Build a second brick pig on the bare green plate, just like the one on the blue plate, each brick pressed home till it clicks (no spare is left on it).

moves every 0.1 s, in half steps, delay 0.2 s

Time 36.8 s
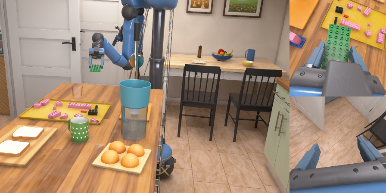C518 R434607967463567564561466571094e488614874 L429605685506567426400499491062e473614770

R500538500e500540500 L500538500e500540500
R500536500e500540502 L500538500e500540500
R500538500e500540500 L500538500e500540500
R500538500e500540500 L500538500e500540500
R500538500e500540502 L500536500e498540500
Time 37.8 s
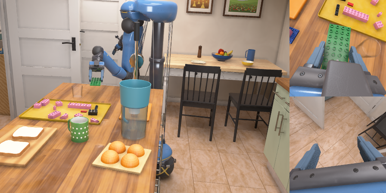C518 R434628967463567564561466571094e488636874 L429626685506567426400499491062e473636770

hold
hold
hold
L475488515500508500500
L447474533500516500500
L427466543500520500500
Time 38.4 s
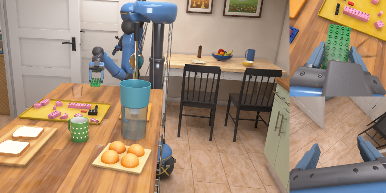C518 R434629967463567564561466571094e487638875 L429627685506567426400499491062e472638769

L418468547500524500500
L411478552500526500500
L410490554500526500500
L411506552500528500500
L413526550500528500500
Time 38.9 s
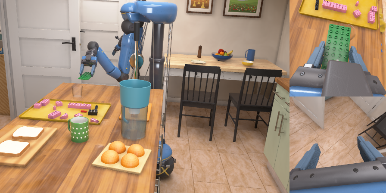C518 R434629967463567564561466571094e487638875 L409619697492567426401500511062e463638766

L420546548500526500500
L429562543502524500500
L438574537502520502500
L452582529500516502500
L470574519500510500500
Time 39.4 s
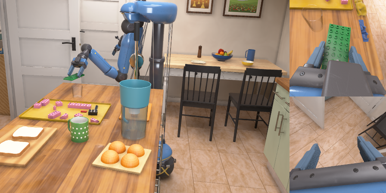C518 R434629967463568564561466571094e487638875 L386628711475567430406500534062e462638768

L486558510502506500500
L495542503
L500530500
L502520500
L500514500498500498500
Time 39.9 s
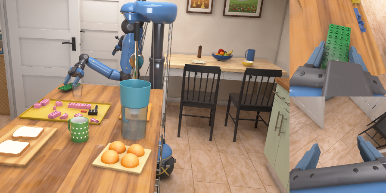C518 R434629967463567564561466571094e487638875 L378645716468567433409500542062e469638770

L500508500
L500504500
hold
hold
hold
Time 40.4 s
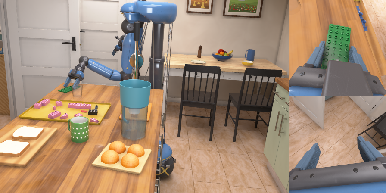C518 R434629967463567564561466571094e487638875 L378649716469567432409501542062e470638771

hold
hold
L500500498
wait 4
L498500500500500500513
hold
hold
hold
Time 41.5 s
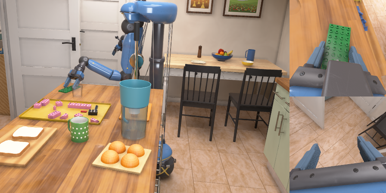C518 R434629967463567564561466571094e487638875 L378649716469567432409501542062e470638771

hold
hold
L502494498
L503474493500494500500
L503458482500486500500
L497462453500478500500
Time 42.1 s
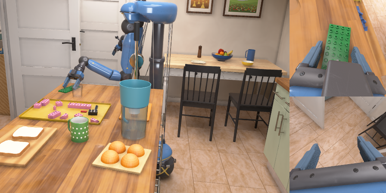C518 R434629967463567564561466571094e487638875 L378649715469567432409501542075e470638770

L488476422500470500500
L485486408500466500500
L484494405500466500471
L486496406500466500500
L488494406500468500500
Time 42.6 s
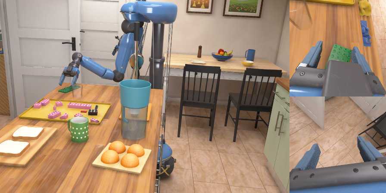C518 R434629967463568564561466571094e487638875 L377641700485567427402501520075e454636765

L491494407500468500500
L498494406500466502500
L502494407500466502500
L508494408500468500500
L515494409500468500500
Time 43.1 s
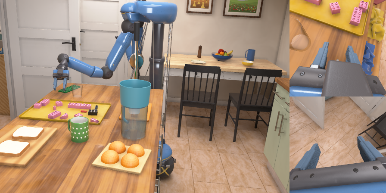C518 R434629967463567564561466571094e487638875 L374639673509567427401500488046e435627751

L523494411498468500500
L531496412498468500500
L532500419500470502500
L527506436500476502500
L519512455500482500500
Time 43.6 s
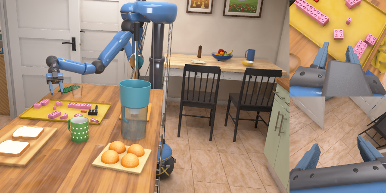C518 R434629967463567564561466571094e487638875 L379638648532567433410501457046e424613734

L508510477
hold
hold
hold
L507510495500500502500
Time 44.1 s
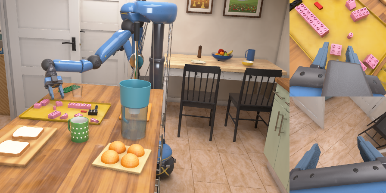C518 R434629967463567564561466571094e487638875 L383640637541567438417500445046e420604725

L510522488
L510526488
L508522491
L505518495
L500512498
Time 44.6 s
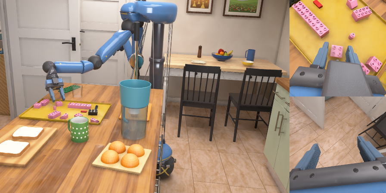C518 R434629967463567564561466571094e487638875 L385644635541567438417500445046e421605725

L500504500
L500500500
hold
L500500500500500500460
L500500500500500500460
L500500500500500500460
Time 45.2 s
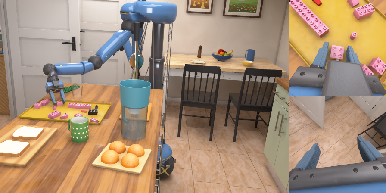C518 R434629967463567564561466571094e487638875 L386647635541567438417500445046e422605724

hold
hold
L500498500500500500466
hold
hold
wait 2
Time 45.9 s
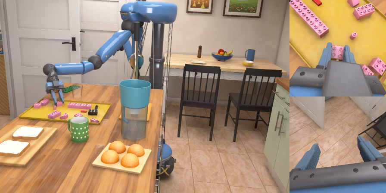C518 R434629967463567564561466571094e487638875 L386647635541567438417500445031e421604724

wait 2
L495474513500504500500
L490452533500510500500
L478458559500520500500
L470476582500528500500
L468492594500532498500
L471500596500532498500
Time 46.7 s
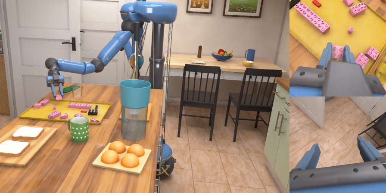C518 R434629967463567564561466571094e487638875 L382639644533567434411499455031e424611730

L477504597500532500500
L485504599500532500500
L493504600500534500500
L499504600500534500500
L505504599500532500500
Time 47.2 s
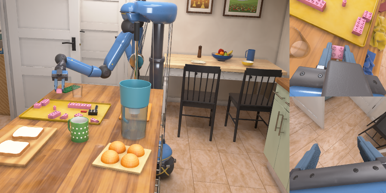C518 R434629967463567564561466571094e487638875 L376639671511567427401499485031e434626749

L509504600500532500500
L513504600500532498500
L513504600500532498500
L515506601500534500500
L516506597500532500500
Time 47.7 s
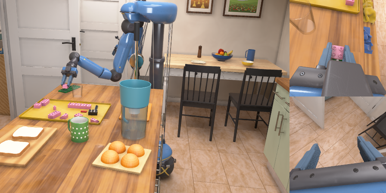C518 R434629967463567564561466571094e487638875 L378640699487567427401500517031e452635764

L512508578500526500500
L507510556500518500500
L505512538502512500500
L502514523502508500500
L500510510
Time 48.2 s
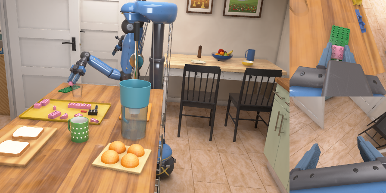C518 R434629967463567564561466571094e487638875 L381641721470566432408500540031e469638771

hold
hold
hold
L500506500
L502512500
L502512500
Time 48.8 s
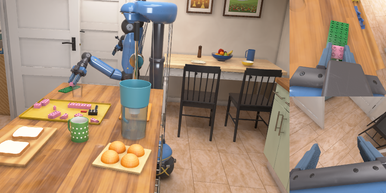C518 R434629967463567564561466571094e487638875 L381643723468567433409499542031e472638771

L500508500
L500504500
L500506500
L500514500502500498500
L500524500
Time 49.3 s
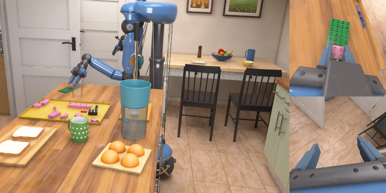C518 R434629967463567564561466571094e487638875 L382646723468567433409499542031e473638771

hold
L500520500505500497500
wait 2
L500510500502500498500
L500502500500500500515
L500500500
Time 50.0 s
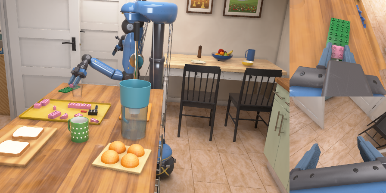C518 R435629967463568564561466571094e487638875 L382646723468567432409499542031e473638771

hold
hold
L502494498
L505468493
L508444481500502500500
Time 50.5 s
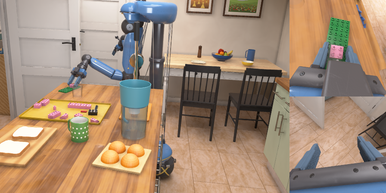C518 R434629967463567564561466571094e487638875 L382646723468567432409499542046e473638771

L506440450500504500500
L503446419500504500500
L502454405500504500500
L499460398500504500500
L497462398498504500500
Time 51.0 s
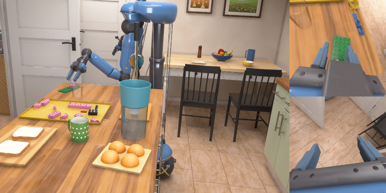C518 R434629967463567564561466571094e487638875 L383633709466567434410499545046e467638769

L499462400498504500500
L499464400500504500500
L501462398500504500500
L503464399500504500500
L504468397500504500500
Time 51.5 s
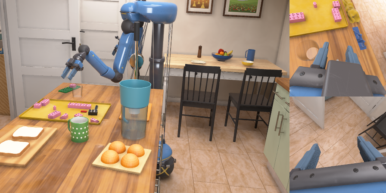C518 R434629967463568564561466571094e487638875 L382622681464567435413499548046e454635757

L507472398498506500500
L514476397498506500500
L518484396500504500500
L524490397500504500500
L531498400500506500500
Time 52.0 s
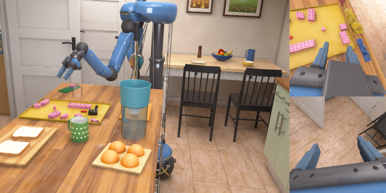C518 R434629967463567564561466571094e487638875 L385615652461567437415500553046e447627738

L537506401500506502500
L544518407498504502500
L552528412498504500500
L558538422500506500500
L563546427500506500500
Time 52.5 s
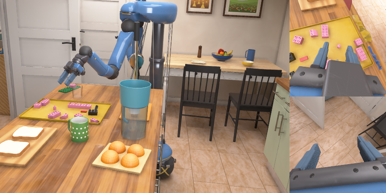C518 R434629967463567564561466571094e487638875 L395617624457567439418500557046e449620722

L566550431500504500500
L566552433500504500500
L563554437500504500500
L560554440498504500500
L548552452
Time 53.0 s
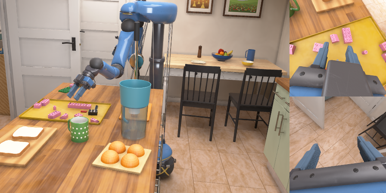C518 R434629967463567564561466571094e487638875 L413629604454567442421499561046e458615713

L533544468500502498500
L517526485
L504508499500500500500
hold
hold
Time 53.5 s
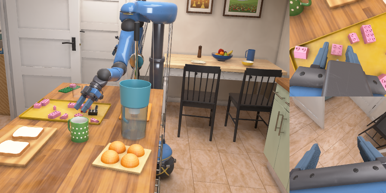C518 R434629967463567564561466571094e487638875 L422640594453567443422500563046e463610706

hold
hold
L495512493
L492522488
L492524490
L493522493
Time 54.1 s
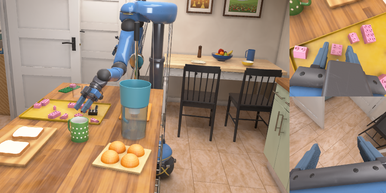C518 R434629967463567564561466571094e487638875 L422641594453567442422500563046e463610706

L495516495
L496510497
hold
L500500500
L500500500500500500460
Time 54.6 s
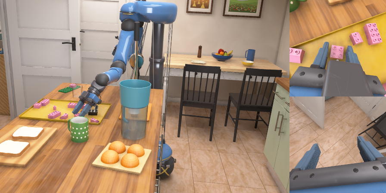C518 R434629967463567564561466571094e487638875 L420647592453567442422500563046e462608704

L500500500500500500460
L500500500500500500460
hold
L500500502500500500469
hold
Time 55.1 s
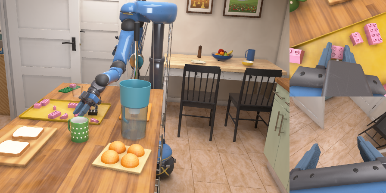C518 R434629967463567564561466571094e487638875 L420647592453567442422500563031e462607704

L500500500
hold
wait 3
L494472511
L483446525500498500500
L464446548500496500500
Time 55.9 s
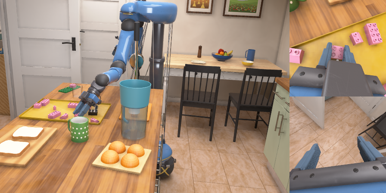C518 R434629967463567564561466571094e487638875 L420646592453567442422500563030e462608704

L448460569500496500500
L440470578500494500500
L440478580500494500500
L441484582500496500500
L443484583500496500500
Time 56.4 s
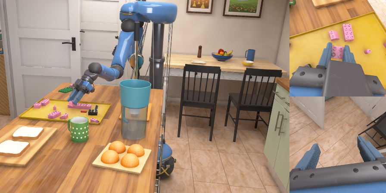C518 R434629967463567564561466571094e487638875 L408634609456567440419500559030e458617715

L445484585500494500500
L448484588500494500500
L454484591500494500500
L458484592502494500500
L462484592502496500500
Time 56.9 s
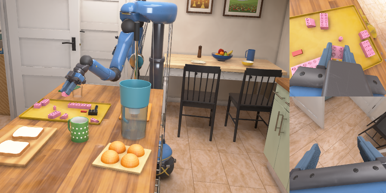C518 R434629967463567564561466571094e487638875 L393630633460567437416501555030e452625730

L466486593500496500500
L468486594500494500500
L471486596500494500500
L475486599500494500500
L477486597
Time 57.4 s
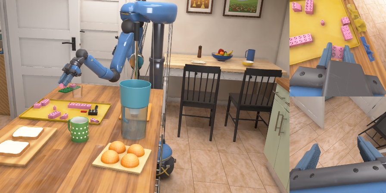C518 R434629967463567564561466571094e487638875 L383625659463567435413500550030e450631744

L477486597502496500500
L477488597502494500500
L477494597500494500500
L478506595500494500500
L482536582
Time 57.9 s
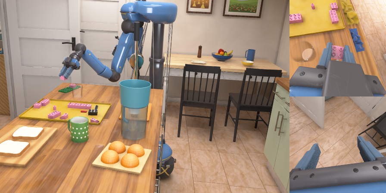C518 R434629967463567564561466571094e487638875 L377622687466567434411500545030e450634756

L486562564500498498500
L493564537
L497554514
L500542502
L500528500
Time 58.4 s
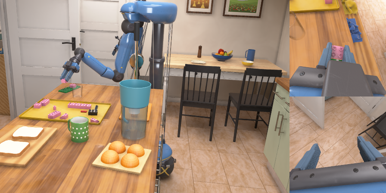C518 R434629967463568564561466571094e487638875 L373634704469567432409501542030e456636765

L500514500
hold
hold
hold
L500508500
L500518502
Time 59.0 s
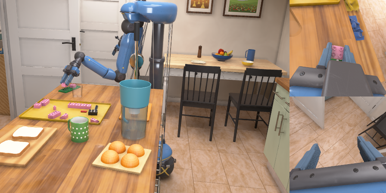C518 R434629967463567564561466571094e487638875 L373639704469567433410500543030e459637766

L500522502500500502500
L500524502
L502518500
L500508500
L500504500
